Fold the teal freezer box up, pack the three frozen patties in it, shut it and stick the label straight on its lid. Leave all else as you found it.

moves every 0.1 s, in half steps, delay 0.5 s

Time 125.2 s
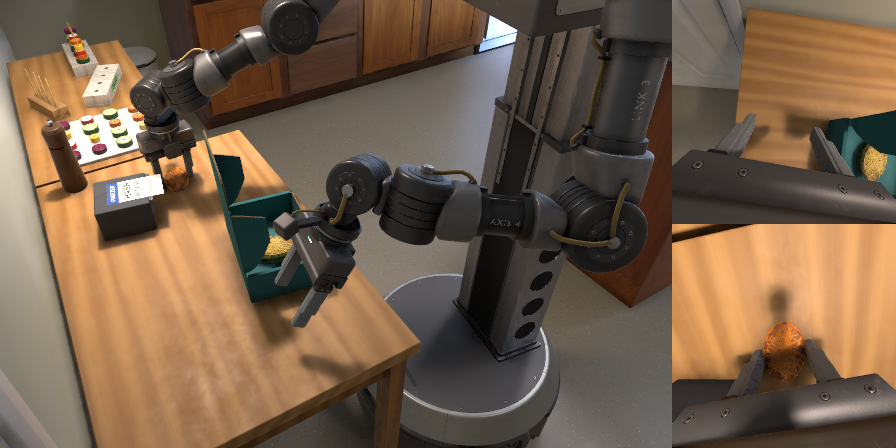C541 R405673498497600504584500555056e475589507 L479647382452586482465500594076e580611382

R501454502511500507500
R500476500508500504500
R499490498
hold
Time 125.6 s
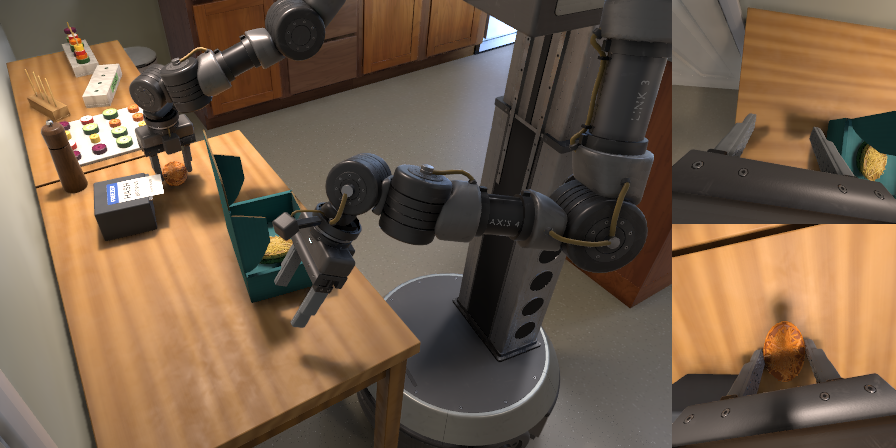C541 R405666498493599509584500555056e479592507 L479647382452586482465500594076e580611382

hold
hold
R520496497496486506500
R542492494491472511500
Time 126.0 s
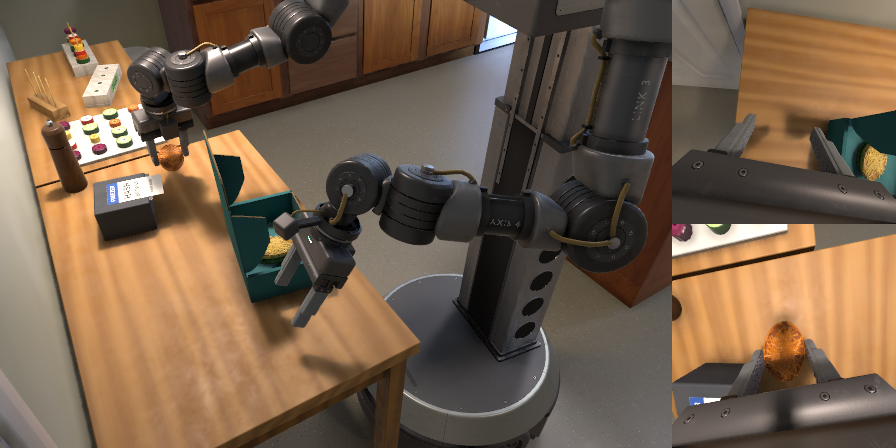C541 R405658498490598516584500555056e479593509 L479647382452586482465500594076e580611382

R577490491490464514500
R597484486492462515500
R608484483494464515500
R611484479494462513500
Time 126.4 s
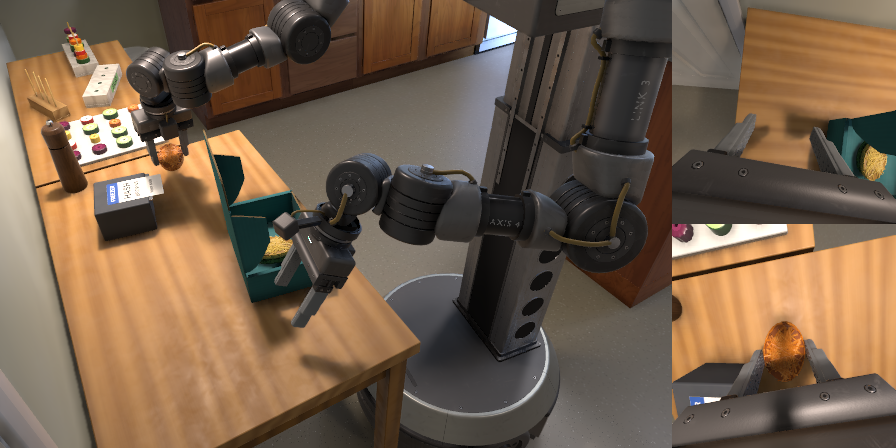C541 R405658498488598515582501557056e481595510 L478647382452586482465500594076e580611382

R609484480496464512500
R611484479496462512500
R611484479498464511500
R607482474499464511500
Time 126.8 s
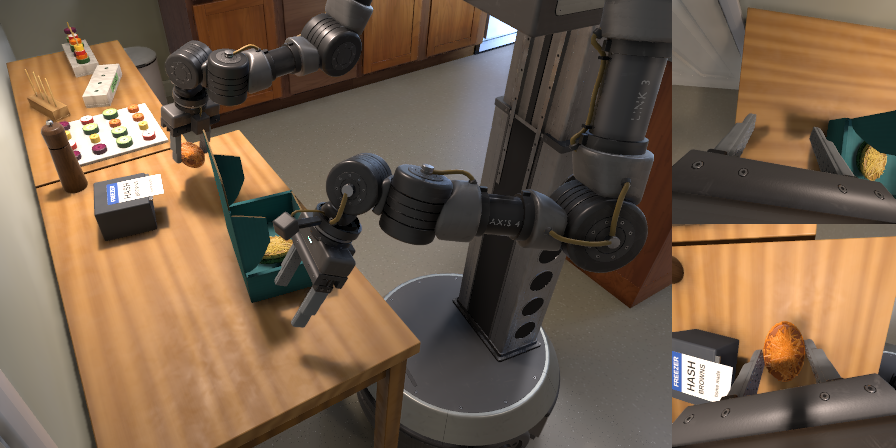C541 R422655495476597505565512575056e499608524 L479647382452586482465500594076e580611382

R597484457501464510500
R585490438503464509500
R569494416504464507500
R550496405506464506500
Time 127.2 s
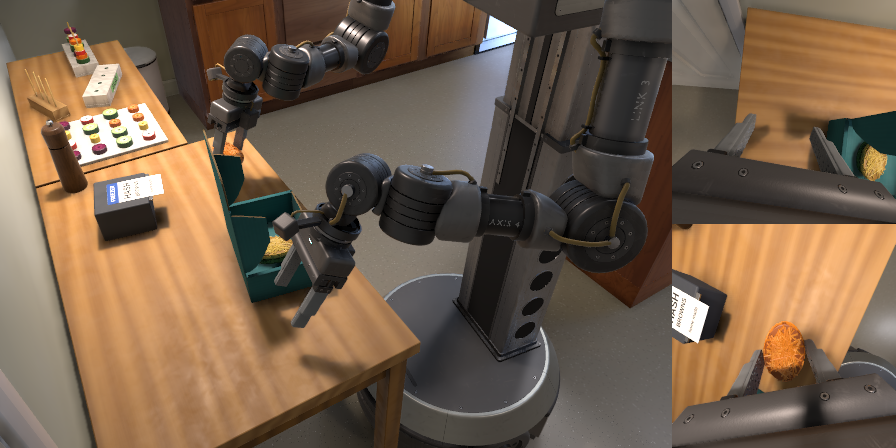C541 R443652491467594496544519588056e513612541 L479647382452586482465500594076e580611382

R542498393508462504500
R538498392508464504500
R539498390509464501500
R534498396511464501500
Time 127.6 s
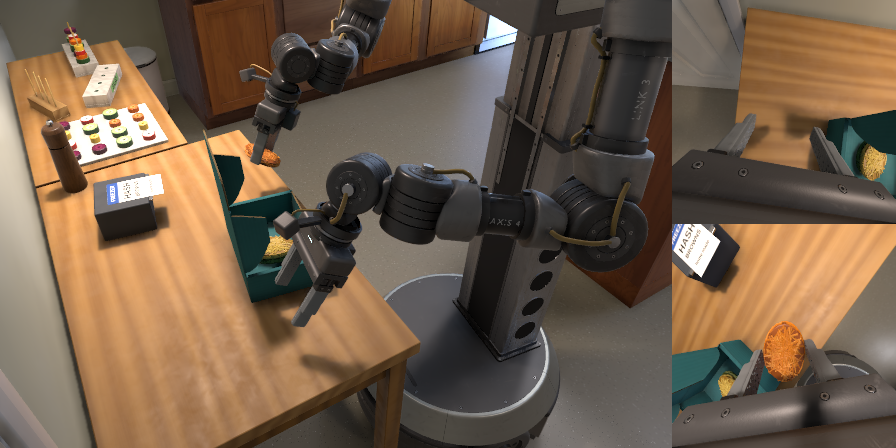C541 R460650481462592490521519596056e506608553 L479647382452586482465500594076e580611382

R527506394512462498500
R514514396512462498500
R486536410512464498500
R461554433512464498500
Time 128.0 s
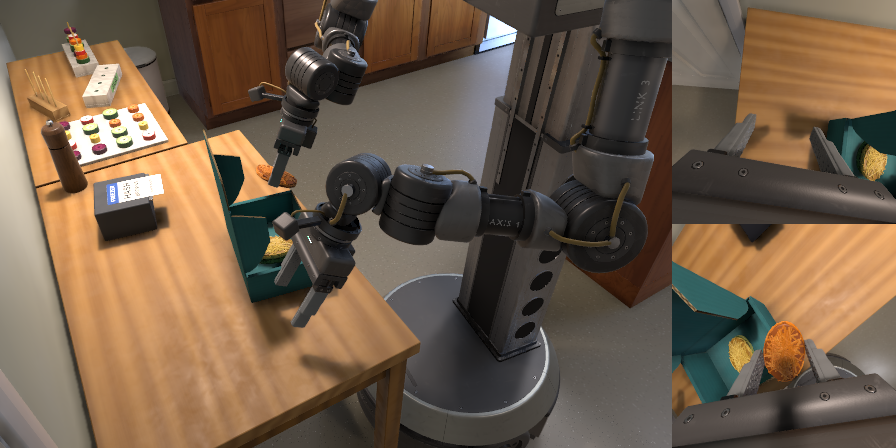C541 R468650461463592486496514599056e499607540 L479647382452586482465500594076e580611382

R457562462511464494500
R469554483511466494500
R484540495507476496500
R492528501504490499522
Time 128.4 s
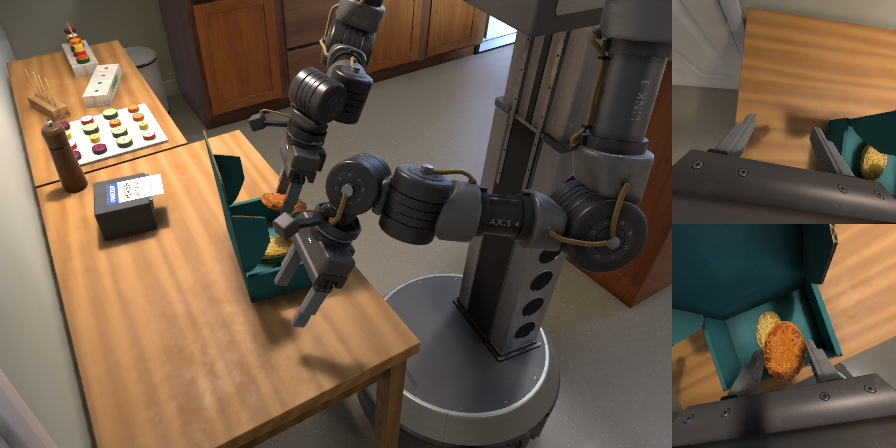C541 R471652441468594485472506596056e506610521 L479647382452586482465500594076e580611382

R498514501500498500500
hold
hold
hold
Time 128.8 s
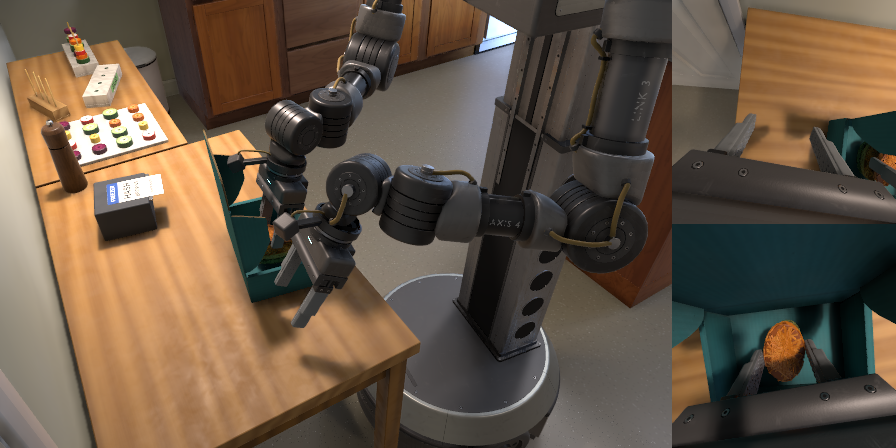C541 R464663435475596486452500588056e515611510 L479647382452586482465500594076e580611382

R501500502
hold
hold
hold
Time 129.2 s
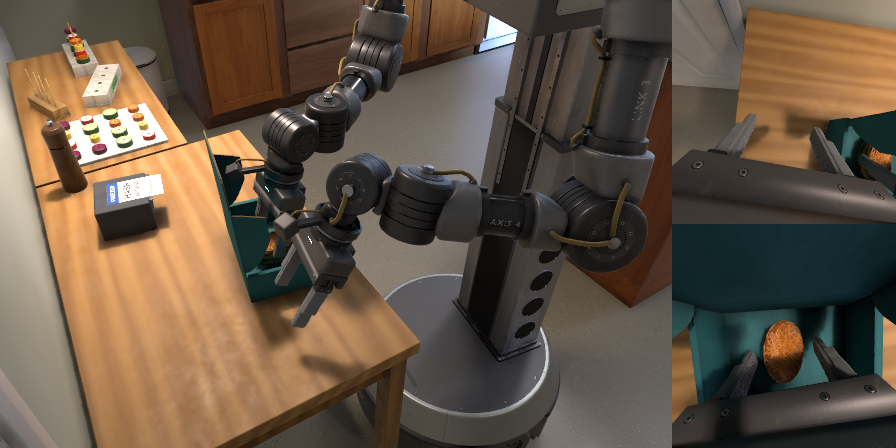C541 R464665435475596485451500587078e516611510 L479647382452586482465500594076e580611382

R505488503503488509500 L497498505494510508500
R513474506505476521500 L499500509489522516500
R524454509507470527500 L501502515484530520500
R529442511507470527500 L505504521484532520500
R525434513508470525500 L504504524483532518500
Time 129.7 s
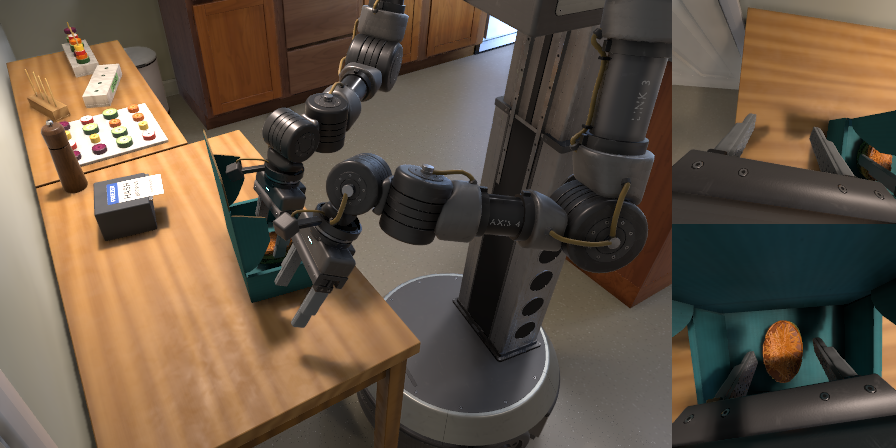C541 R464665436475596485451500587078e516611510 L479647382452586482465500594076e580611382

R514432516508470525460 L504504524482532517500
R499430517510470524460 L501504523482530515500
R487430517510470524460 L501504523483530512500
R475432515510472524500 L501504523482530510500
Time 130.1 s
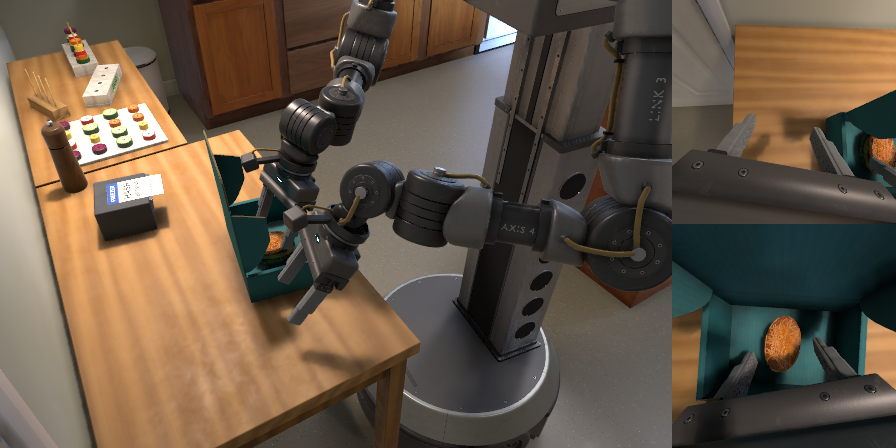C541 R468657437462591484438488577078e506610520 L478647385440578483481506598076e583603365

R467434513511472526460 L502504525484530508500
R460436512513470525460 L502504525483528506500
R459438510512470523469 L501502523484528503500
R460436507512470523500 L501504523484528501500
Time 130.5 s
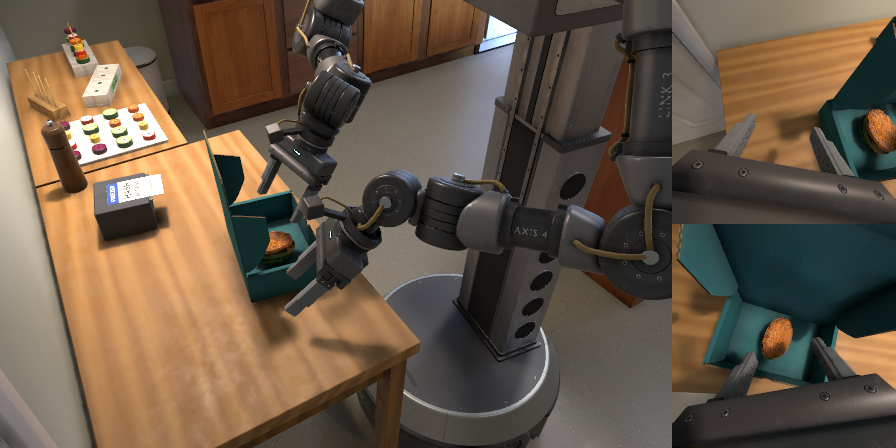C541 R469644440451585480427472562063e485600526 L479648389429570488500517599076e586600359

R462434506512472523500 L501502523485528499500
R464434506514472523500e456452515 L502504525488528496500
R465434503513472521500e465460516 L502502525489528493500
R465434501513470521500 L501504523490528491500
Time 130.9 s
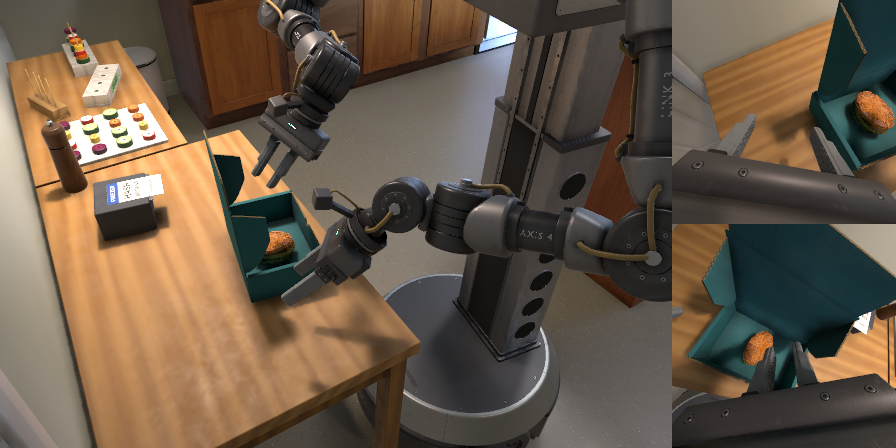C541 R462631443442577476422455544010e471590529 L479649394425566495518528594076e586599358

R464434499513470521500 L502504525490528489500
R458442495513470521500 L501504523494528487500
R451452487515470520500 L502504525495528485500
R444474477515470520500 L501504523496528482500
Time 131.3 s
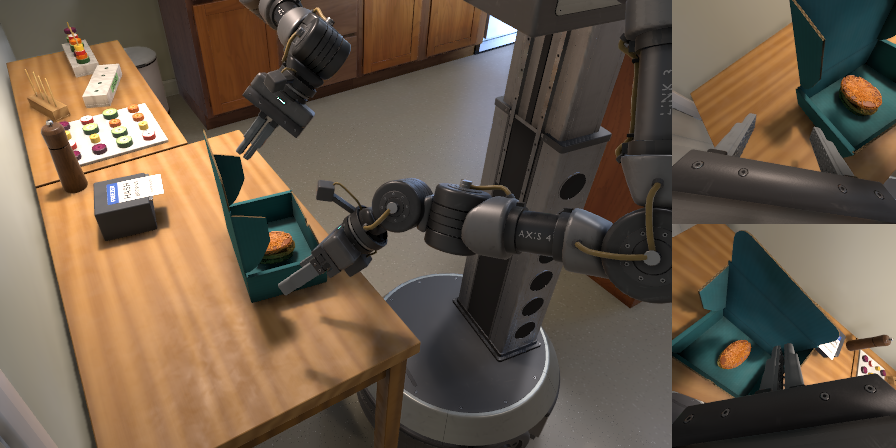C541 R455619444435570470424440525004e463581532 L479650398426567503536536586076e584597355

R443496469515470520500 L499506523497530480500
R452512472513470519500 L499508522499530477500
R465516478513472519500 L499510522501530477500
R481512487508482512500 L501512521504530475500
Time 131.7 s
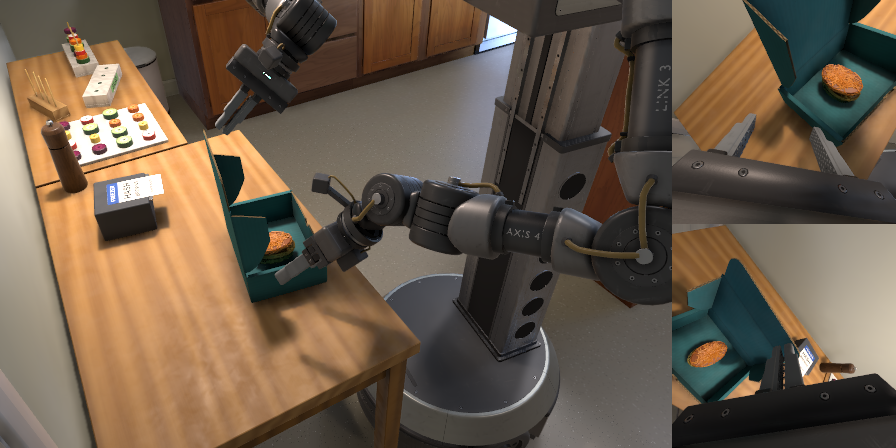C541 R447607443433564463430429503004e462580537 L480650403433573512554537575076e578594351

L500514519506530475500
R502502499500498500500 L499516515506530473500
R502500499 L499516515507532472500
L498514511510532473500
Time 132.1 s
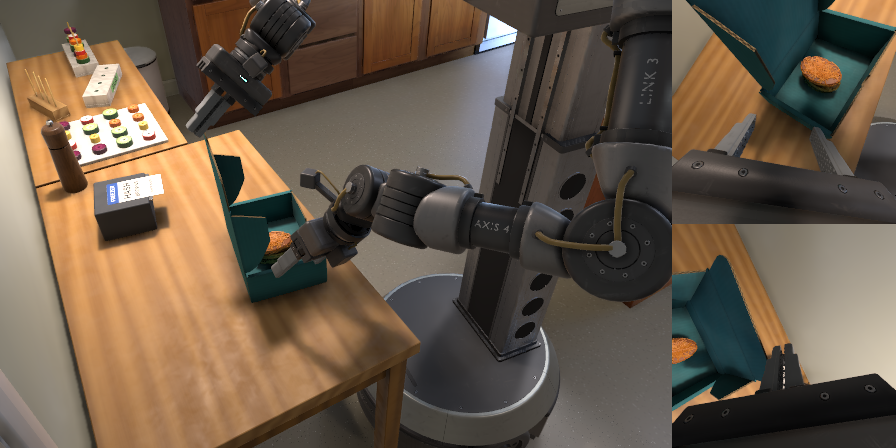C541 R438608437433560456441421483004e470588538 L479652407447582523573529562076e566590349

L499510509511530475500
hold
L501502502502508493500
hold
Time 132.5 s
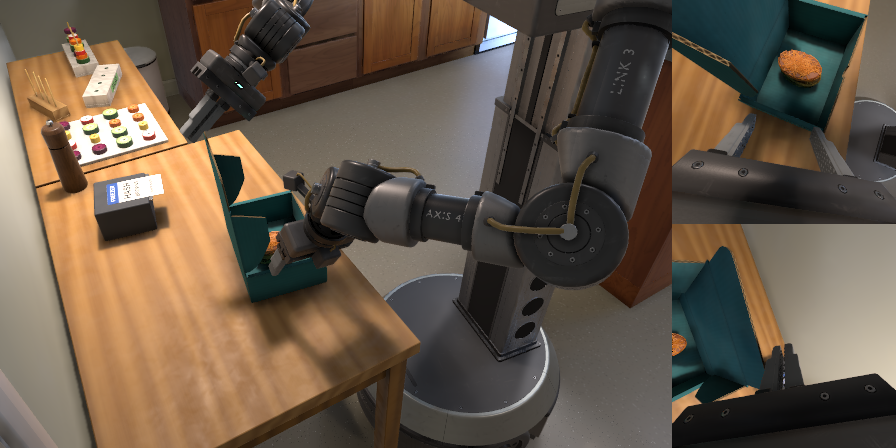C541 R437608437434559454443420479004e470588539 L479655411468588536588513547076e552587351

hold
hold
R516510505 L500504500
R536520513 L500508500
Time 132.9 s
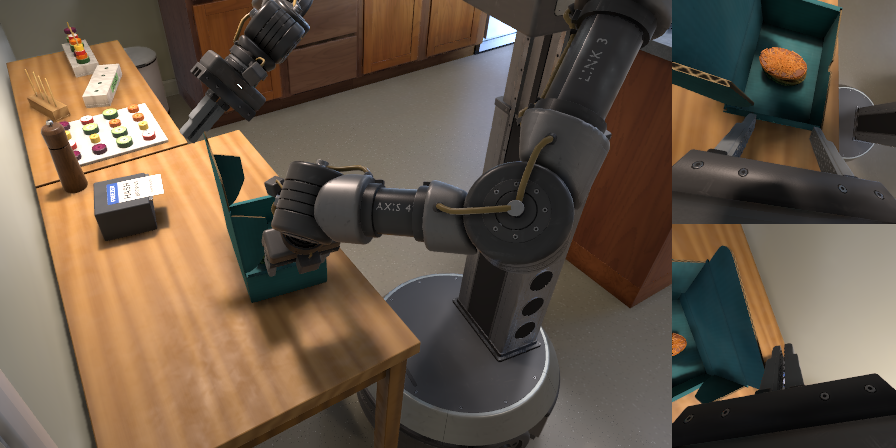C541 R437609437434559454443420479004e470588539 L479657412484589543594500535076e543584353

R558522521503500495500 L501516502
R572518524505500490500 L499522503
R585526526506500485500 L497526505
R591536526507500483500 L497528505
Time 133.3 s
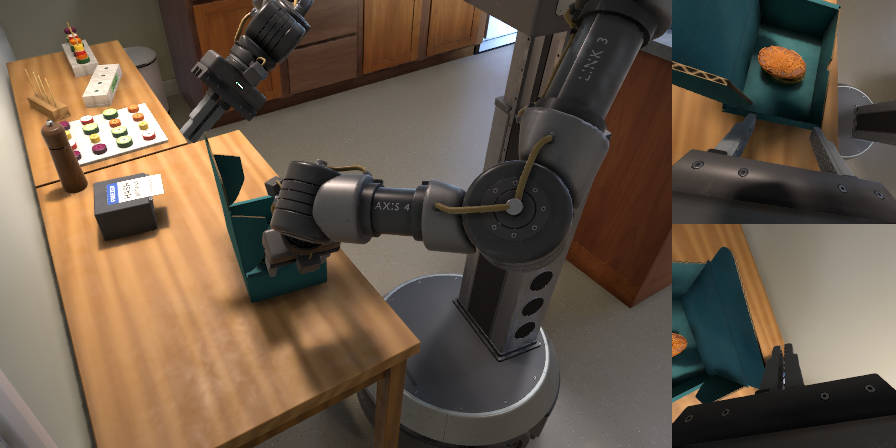C541 R438609437434559454443420480004e469587539 L479657412484589543594500534076e543584353

R590550522508500478500 L497530505
R591560520510500473500
R584566518510500473500e560570503
R577566516510500473500e571572504
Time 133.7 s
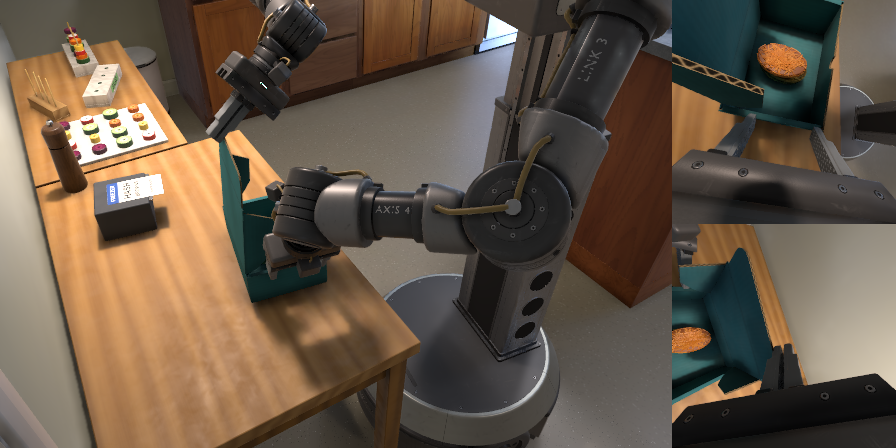C541 R451612442436563455440423478003e461578539 L479659412484588544594500534076e543584354

R569570511510502473500e590582505
R561572505511502471500e620596506
R544572500511500471500
R528572495509500472515
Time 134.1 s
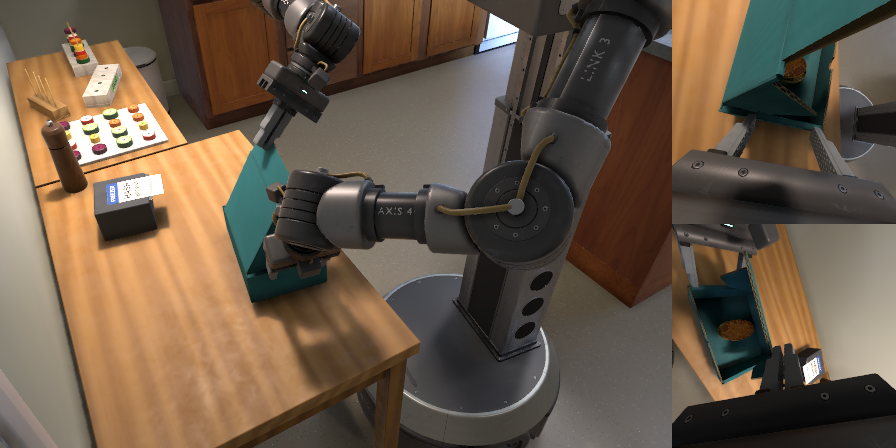C541 R469622446446574459429434474004e467585538 L479659412483588545594500534076e543585354

R510570492511500475500
R496566489509500478537
R483558487508500480500
R482550489505502484540
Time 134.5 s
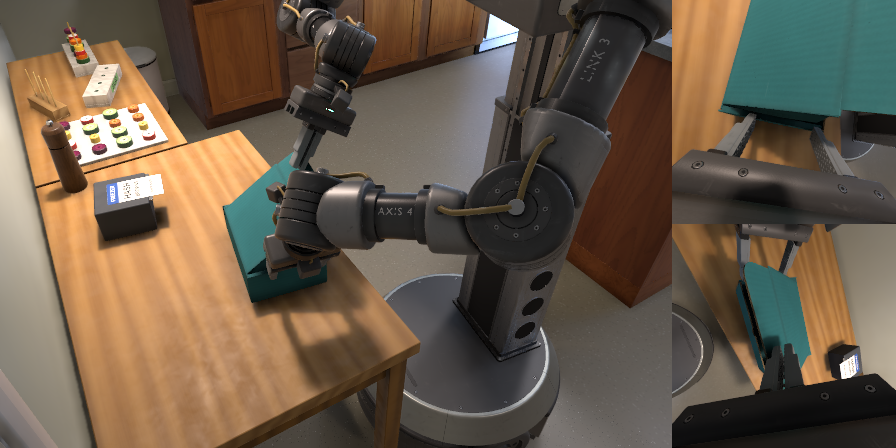C541 R481635448461585465418450470004e489602539 L479659412483588545594500534076e543585354

R494538496505502490500
R509528501504500494500
R508516504
R501506502499500498500
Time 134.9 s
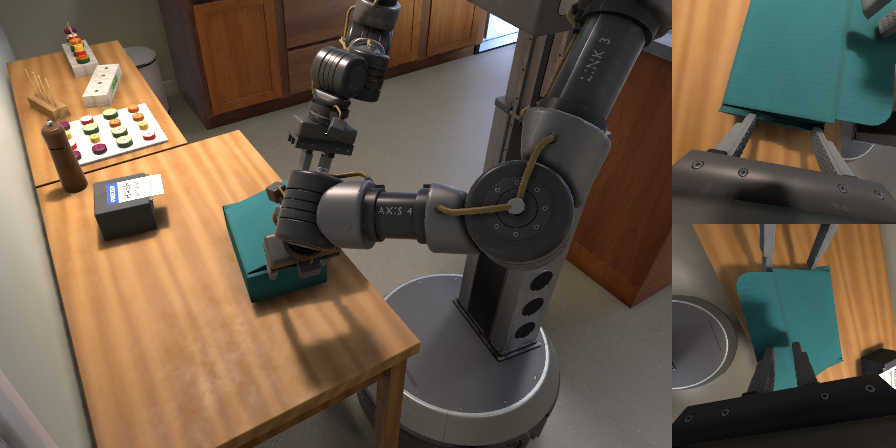C541 R483647446475592471412466467038e519614531 L479659412483588545594500534076e543585354

R496502499
hold
hold
hold
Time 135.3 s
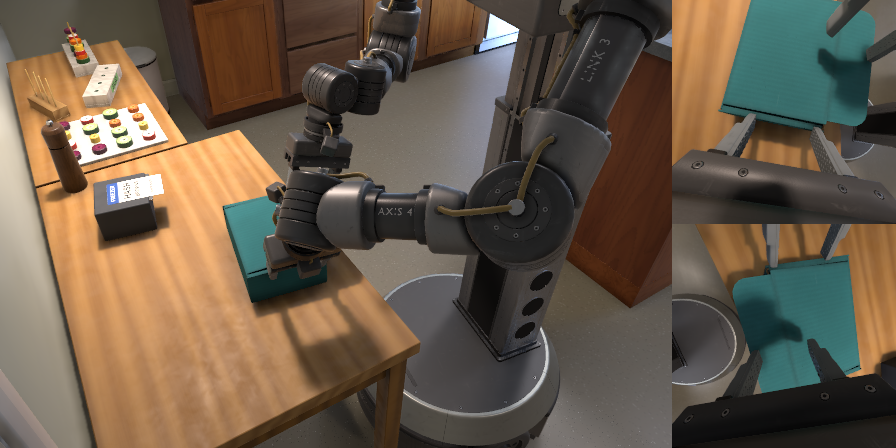C541 R484652446479594473410471467063e526615528 L479659412483588545594500534076e543585354

hold
R491504499
R489504498
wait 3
R496526499498500507500
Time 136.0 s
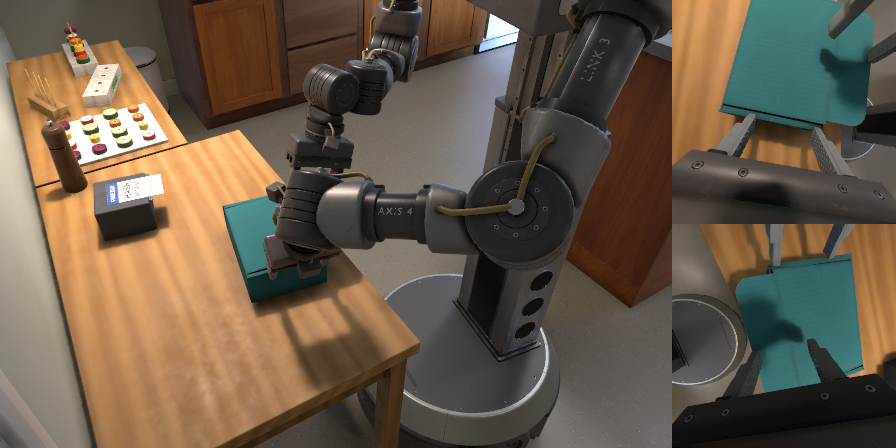C541 R484652446480594473410471467064e527615528 L479659412483588545594500534076e543585354

R495546497495500516500
R494544500492500522500e517502530
R491526499490500527500e500500532
R491520497490500527500e489498531
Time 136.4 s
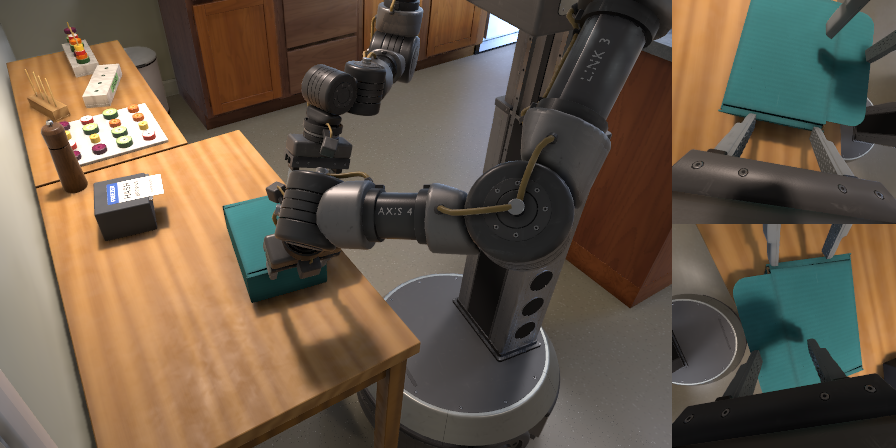C541 R483652446480594473410471467064e527615527 L479659412483588545594500534076e543585354

R489518498491500528500e484498529
R486514496490500527500
R482510496492500526500
R477506493495500516500
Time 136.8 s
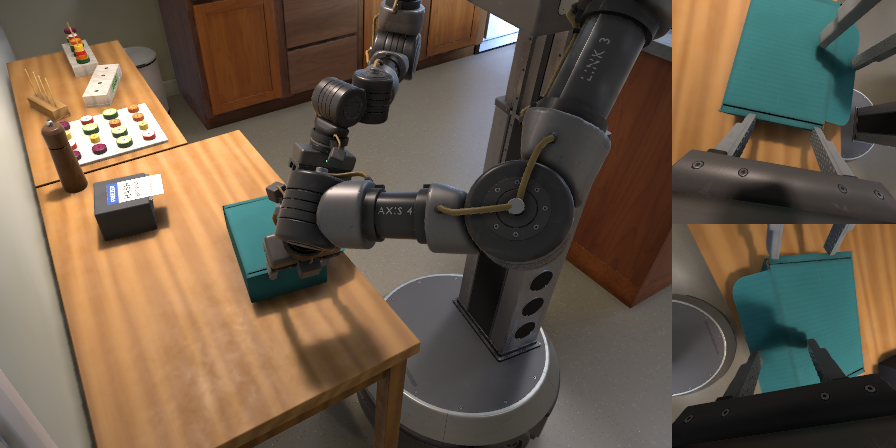C541 R483658446467589468415458469063e529615532 L479659412483588545594500534076e543585354

R472500493497500505500
R472492493502500493500 L497530505
R477480493505500484500
R480472492507500477500
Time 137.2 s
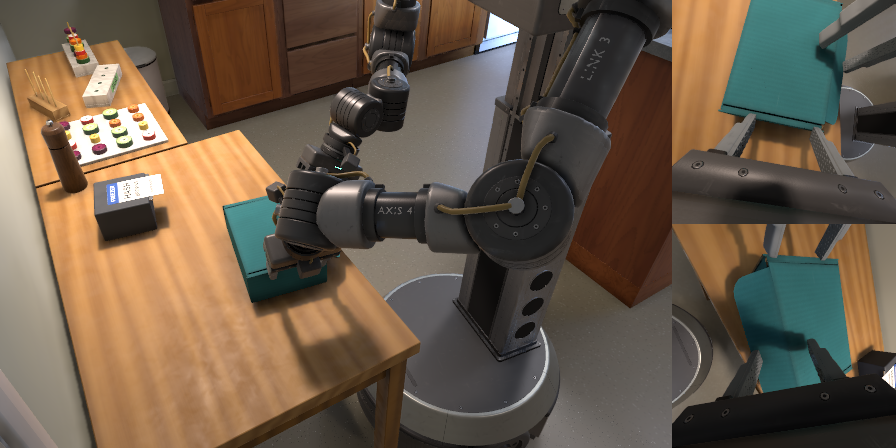C541 R481659445452579463424441472064e526615536 L479659412483588545594500534076e543585354

R478468491508500474500
R473466490511500469500
R472466491511500469500
R477478493508500478500
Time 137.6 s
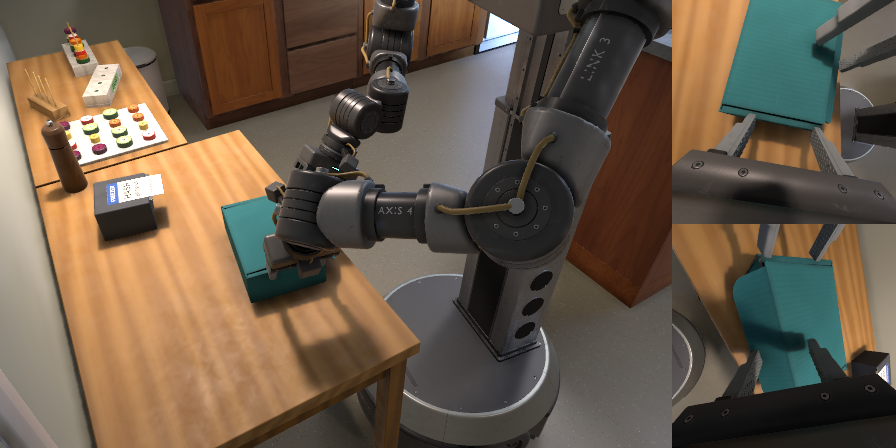C541 R479658445455581464422444471064e525615535 L479659412483588545594500535075e543585354

R486492496
R493500498501500497500
R494502500
hold
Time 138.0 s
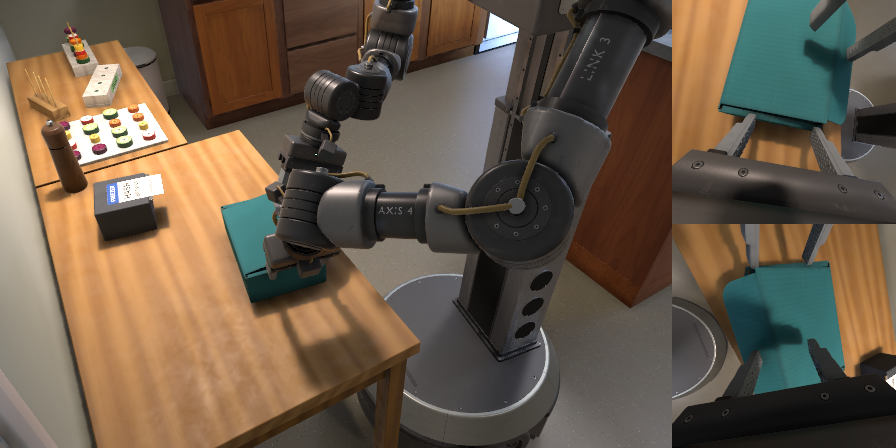C541 R476651443472591470413463468064e525615526 L479659412483588545594500535075e543585355

hold
R503506501498498501510
R510506505497498499500
R523508511497498499500
